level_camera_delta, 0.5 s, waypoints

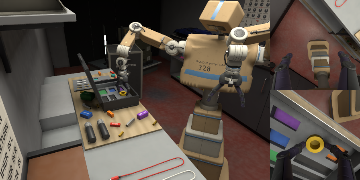R -91 635 1239, 0 100 0, 79 0 -61, 51, tips 0 -34 146, 0 34 146. L 424 457 791, 0 100 0, -92 0 38, 126, tips 0 75 146, 0 -74 147. Base. Camera 686, 0 45 90, 100 1 0

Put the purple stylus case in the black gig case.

R508458469500483499536t500482500i500518500 L500500500500500500500 B500500500
